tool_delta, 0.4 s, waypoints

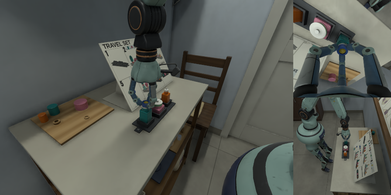R 1 247 391, 0 100 2, -55 1 -83, 24, tips 0 -19 146, 18 11 146, -17 10 146. Base. Camera 1144, 1 50 86, 100 -1 0

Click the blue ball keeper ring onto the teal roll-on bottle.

R500500506500500500484t500525485i469481478m530482477
